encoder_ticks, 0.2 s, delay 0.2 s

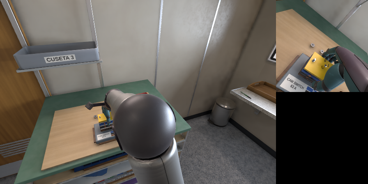R joints -31 20 -28 100 25 27 -14, 588 102 99, 0 9 -100, 100 7 1, 70, tips 15 5 124, 21 89 126, 4 89 125, -12 90 122, -28 92 108. Torso joints 599. Base. Camera 26 124 625, 79 -29 -55, -34 -94 0
1695,2276,1729,3181,2336,2350,1891,70,15,5,124,21,89,126,4,89,125,-12,90,122,-28,92,108,599,0,0,2048

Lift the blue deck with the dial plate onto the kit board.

1694,2276,1729,3180,2335,2351,1891,39,15,11,124,21,82,125,5,81,125,-12,76,122,-28,78,110,599,0,0,2048
